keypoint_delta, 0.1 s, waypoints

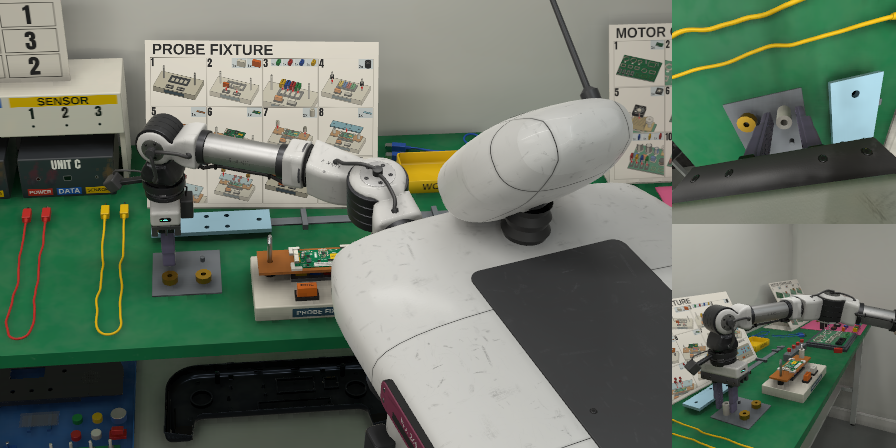R -247 1175 1497, 0 100 0, -12 0 99, 32. Camera 1205, 2 60 80, 100 -3 0

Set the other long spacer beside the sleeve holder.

R500475500500500500500500500
